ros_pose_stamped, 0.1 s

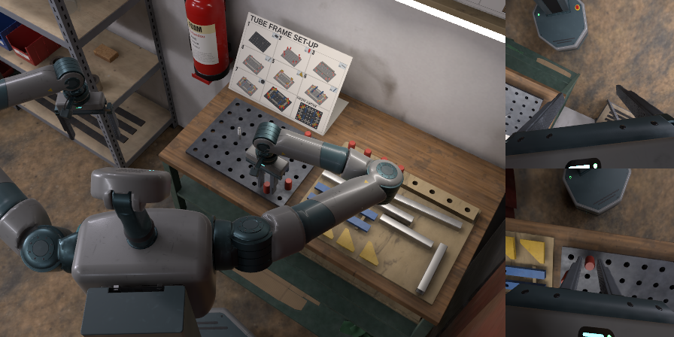R 429 -290 62, 0 0 -100, 59 81 0, 35. L 524 237 237, 0 0 -100, 0 100 0, 128. Base. Camera -490 -259 1510, 57 1 -82, -2 -100 -2
right_pose: {position: {x: 0.4293, y: -0.2899, z: 0.0622}, orientation: {x: -0.310, y: -0.951, z: 0.000, w: 0.000}}
right_gripper: {position: 0.0352}
left_pose: {position: {x: 0.5244, y: 0.2366, z: 0.2373}, orientation: {x: 0.000, y: -1.000, z: 0.000, w: 0.001}}
left_gripper: {position: 0.1280}
base: {forward: 0.0000, left: 0.0000, turn_left: 0.000}

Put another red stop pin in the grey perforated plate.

right_pose: {position: {x: 0.4296, y: -0.2933, z: 0.0963}, orientation: {x: -0.310, y: -0.951, z: 0.000, w: 0.000}}
left_pose: {position: {x: 0.5243, y: 0.2365, z: 0.2375}, orientation: {x: 0.000, y: -1.000, z: 0.000, w: 0.000}}
